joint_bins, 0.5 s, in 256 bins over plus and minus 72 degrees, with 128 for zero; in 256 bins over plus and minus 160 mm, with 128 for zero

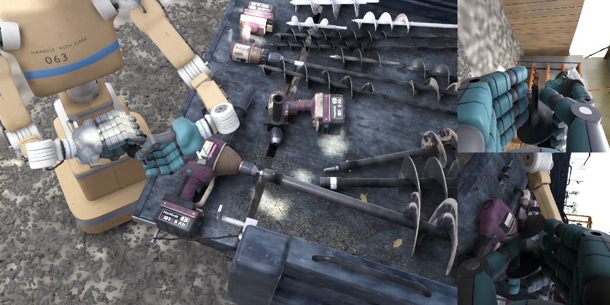R joints 34 4 109 76 -95 -41, 485 65 296, 1 95 -32, -2 32 95, 38, tips 0 -38 180, 43 26 183, 14 26 183, -14 26 183, -43 26 183. L joints 36 26 86 104 -89 119, 557 80 274, -4 -98 -20, -2 -20 98, 19, tips 0 24 180, 43 -21 183, 14 -21 183, -14 -21 183, -43 -21 183. Torso joints 478. Camera 1325 -66 1581, -44 25 -86, 45 89 2

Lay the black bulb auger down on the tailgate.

128 128 128 128 128 128 38 128 128 128 128 128 128 128 128 128 128 128 128 128 128 128 128 128 128 128 128 128 14 128 128 128 128 133 128 128 133 128 128 133 128 128 133 128 128
